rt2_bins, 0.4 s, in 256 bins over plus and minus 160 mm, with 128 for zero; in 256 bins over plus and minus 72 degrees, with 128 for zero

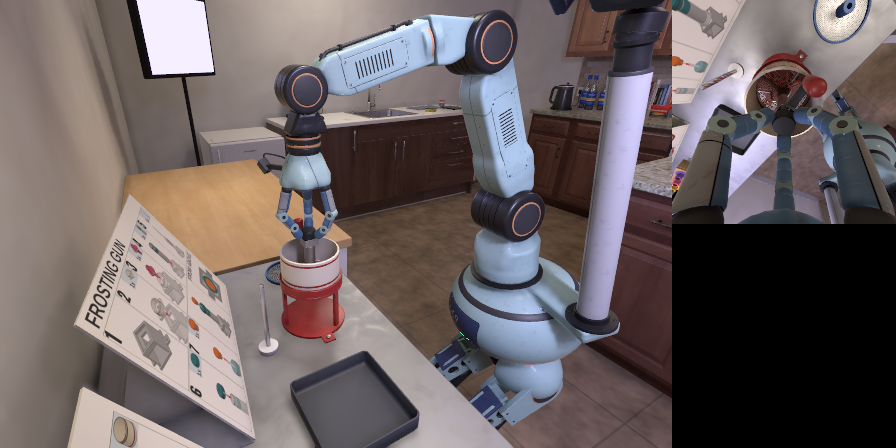R 437 72 210, 0 -1 -100, -92 -39 1, 27, tips 0 -21 146, 19 11 147, -19 11 147. Base. Camera 492 681 498, -16 -89 -42, -98 18 -2

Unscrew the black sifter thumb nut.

0 128 128 128 128 128 132 241 128 137 123 115 121 120 140 121 120 128 128 128
